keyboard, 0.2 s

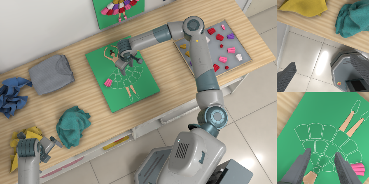R -84 1590 711, -1 100 1, -61 0 -79, 56. L -413 1375 185, 0 100 0, 59 0 81, 128. Base. Camera 2479, -1 94 34, 100 1 0

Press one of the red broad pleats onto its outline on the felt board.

R> d52 f1 w23 e7
